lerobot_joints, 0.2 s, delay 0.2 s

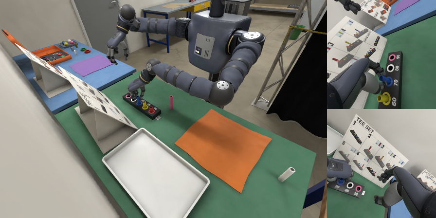R joints 95 51 -70 112 -109 91 -125, 540 -201 1063, 0 0 -100, 100 4 0, 46, tips 15 17 124, 23 77 125, 6 77 125, -10 40 66, -21 39 60. L joints 78 20 -81 98 57 -63 36, 542 -68 894, 4 -2 -100, -70 71 -4, 13, tips 15 -33 124, 24 -60 125, 7 -62 125, -10 -43 56, -22 -42 51. Torso joints 617. Base. Camera 794 553 1401, -40 -61 -68, -80 60 -6
{"right_j1.pos": 94.9, "right_j2.pos": 51.1, "right_j3.pos": -69.8, "right_j4.pos": 111.9, "right_j5.pos": -109.5, "right_j6.pos": 90.8, "right_j7.pos": -124.9, "right_grip.pos": 48, "right_thumb_x.pos": 15.2, "right_thumb_y.pos": 16.6, "right_thumb_z.pos": 123.9, "right_index_x.pos": 23.4, "right_index_y.pos": 77.1, "right_index_z.pos": 125.3, "right_middle_x.pos": 6.1, "right_middle_y.pos": 77.4, "right_middle_z.pos": 125.1, "right_ring_x.pos": -9.7, "right_ring_y.pos": 40.3, "right_ring_z.pos": 65.8, "right_little_x.pos": -21.4, "right_little_y.pos": 38.9, "right_little_z.pos": 59.5, "left_j1.pos": 78.2, "left_j2.pos": 19.6, "left_j3.pos": -81.4, "left_j4.pos": 97.6, "left_j5.pos": 57.4, "left_j6.pos": -63.0, "left_j7.pos": 35.5, "left_grip.pos": 14, "left_thumb_x.pos": 15.1, "left_thumb_y.pos": -32.6, "left_thumb_z.pos": 124.1, "left_index_x.pos": 23.6, "left_index_y.pos": -59.9, "left_index_z.pos": 124.7, "left_middle_x.pos": 6.6, "left_middle_y.pos": -62.3, "left_middle_z.pos": 125.2, "left_ring_x.pos": -10.4, "left_ring_y.pos": -43.0, "left_ring_z.pos": 55.8, "left_little_x.pos": -21.9, "left_little_y.pos": -41.6, "left_little_z.pos": 51.2, "t1.pos": 617.2, "forward.pos": 0.0, "left.pos": 0.0, "turn_left.pos": 0.0}

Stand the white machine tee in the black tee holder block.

{"right_j1.pos": 94.9, "right_j2.pos": 51.1, "right_j3.pos": -69.7, "right_j4.pos": 112.0, "right_j5.pos": -109.5, "right_j6.pos": 90.8, "right_j7.pos": -124.9, "right_grip.pos": 47, "right_thumb_x.pos": 15.2, "right_thumb_y.pos": 15.8, "right_thumb_z.pos": 123.9, "right_index_x.pos": 23.3, "right_index_y.pos": 76.7, "right_index_z.pos": 125.2, "right_middle_x.pos": 6.2, "right_middle_y.pos": 77.5, "right_middle_z.pos": 125.0, "right_ring_x.pos": -9.7, "right_ring_y.pos": 40.2, "right_ring_z.pos": 65.8, "right_little_x.pos": -21.2, "right_little_y.pos": 38.9, "right_little_z.pos": 58.9, "left_j1.pos": 80.6, "left_j2.pos": 19.4, "left_j3.pos": -79.5, "left_j4.pos": 98.0, "left_j5.pos": 60.1, "left_j6.pos": -65.5, "left_j7.pos": 35.1, "left_grip.pos": 48, "left_thumb_x.pos": 15.1, "left_thumb_y.pos": -16.5, "left_thumb_z.pos": 124.0, "left_index_x.pos": 23.7, "left_index_y.pos": -77.2, "left_index_z.pos": 125.7, "left_middle_x.pos": 6.5, "left_middle_y.pos": -77.6, "left_middle_z.pos": 125.2, "left_ring_x.pos": -10.3, "left_ring_y.pos": -40.4, "left_ring_z.pos": 63.7, "left_little_x.pos": -21.9, "left_little_y.pos": -40.3, "left_little_z.pos": 55.6, "t1.pos": 617.2, "forward.pos": 0.0, "left.pos": 0.0, "turn_left.pos": 0.0}
